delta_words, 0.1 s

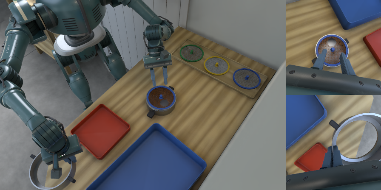R -289 743 252, -1 100 0, -92 -1 -38, 3. L 30 757 587, 9 82 -56, -99 0 -16, 39. Base. Camera 879, -5 82 57, 100 6 0

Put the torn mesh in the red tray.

R up 1 tipaway 0 close 3 L right 1 down 11 near 8 close 4 B500500500
